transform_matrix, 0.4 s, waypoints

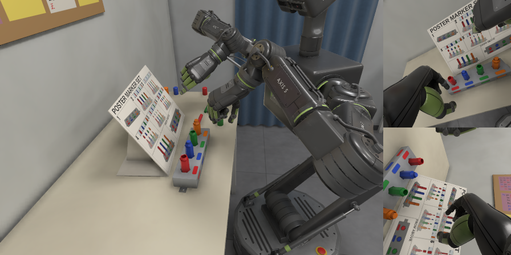R 418 -93 243, 51 -48 -71, 69 72 1, 27, tips 15 18 125, 15 76 126, 7 44 74, -10 40 65, -21 39 59. L 357 124 224, -4 -15 -99, -97 25 0, 18, tips 15 -24 124, 15 -70 126, 6 -43 74, -10 -40 66, -22 -39 59. Base. Camera 544 728 599, -13 -84 -53, -98 20 -8
right matrix: -0.510 0.692 0.511 0.418 0.496 0.722 -0.482 -0.093 -0.703 0.008 -0.711 0.243; gripper: 0.027; thumb: 0.015 0.018 0.125; index: 0.015 0.076 0.126; middle: 0.007 0.044 0.074; ring: -0.010 0.040 0.065; little: -0.021 0.039 0.059
left matrix: -0.246 -0.968 -0.042 0.357 -0.957 0.249 -0.151 0.124 0.157 0.004 -0.988 0.224; gripper: 0.018; thumb: 0.015 -0.024 0.124; index: 0.015 -0.070 0.126; middle: 0.006 -0.043 0.074; ring: -0.010 -0.040 0.066; little: -0.022 -0.039 0.059
base: 0.000 0.000 0.000

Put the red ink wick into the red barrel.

right matrix: -0.437 0.870 0.227 0.388 0.777 0.492 -0.392 -0.226 -0.452 0.005 -0.892 0.284; ring: -0.010 0.040 0.066; little: -0.021 0.040 0.060
left matrix: -0.312 -0.947 -0.074 0.364 -0.922 0.321 -0.217 -0.020 0.230 0.000 -0.973 0.177; gripper: 0.017; thumb: 0.014 -0.024 0.125; ring: -0.010 -0.040 0.067; little: -0.021 -0.039 0.059
base: 0.000 0.000 0.001
